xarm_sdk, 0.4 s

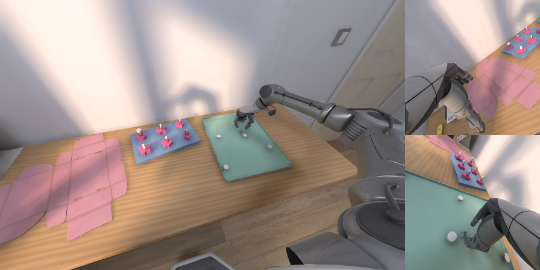R 678 -390 49, 0 0 -100, 49 87 0, 18, tips 15 27 134, 16 75 135, 7 47 80, -11 44 71. L 380 500 325, 0 0 -100, -100 0 0, 104, tips 9 10 133, 25 -112 135, 7 -113 135, -11 -113 131. Base. Head -15 44. Camera 133 -21 595, 69 -18 -70, -26 -97 0
right.set_servo_cartesian([678.2, -390.4, 49.3, 179.9, 0.1, 150.6])
right.set_gripper_position(149)
right.move_thumb(14.7, 26.8, 134.1)
right.move_index(16.2, 75.2, 135.4)
right.move_middle(7.0, 46.9, 80.2)
right.move_ring(-10.5, 43.5, 71.1)
left.set_servo_cartesian([380.1, 499.5, 325.4, 179.9, -0.1, -90.0])
left.set_gripper_position(850)
left.move_thumb(8.8, 9.9, 133.1)
left.move_index(24.9, -112.4, 134.9)
left.move_middle(6.5, -112.6, 135.3)
left.move_ring(-11.4, -113.3, 131.3)
base.move(0.0, 0.0, 0.0)
head.move(-14.9, 44.3)

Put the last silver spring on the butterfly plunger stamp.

right.set_servo_cartesian([677.3, -390.7, 26.4, 180.0, 0.2, 150.6])
right.set_gripper_position(91)
right.move_thumb(15.7, 30.8, 134.1)
right.move_index(16.2, 69.3, 135.4)
right.move_middle(6.2, 47.3, 80.3)
right.move_ring(-10.5, 43.7, 70.9)
left.set_servo_cartesian([380.2, 499.5, 325.4, 179.9, -0.1, -90.0])
base.move(-0.1, 0.1, 0.0)
